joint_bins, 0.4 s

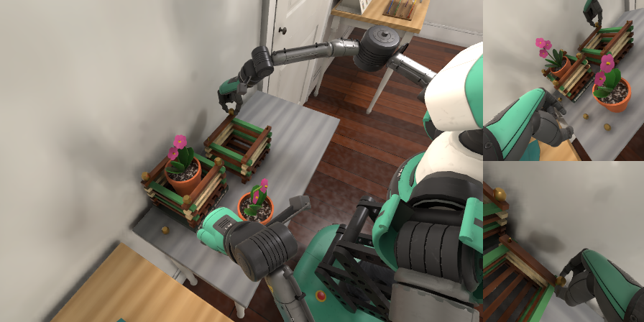R joints 112 14 -100 67 78 -61 45, 672 8 946, -3 -2 -100, 97 23 -3, 9, tips 15 30 124, 15 62 125, 7 45 63, -10 43 56, -22 42 51. L joints 149 114 -110 134 86 -84 12, 380 377 995, 0 0 -100, -98 18 0, 15, tips 15 -26 124, 15 -67 126, 6 -43 74, -10 -40 66, -21 -39 60. Torso joints 189. Base. Camera 242 513 1514, 37 -49 -79, -80 -60 0

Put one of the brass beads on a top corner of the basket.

129 128 128 128 128 127 128 36 128 123 129 128 133 129 128 128 128 128 128 128 128 128 128 119 151 101 130 135 153 94 40 128 128 128 128 128 128 128 128 128 128 128 128 128 128 128 127 128 128 128
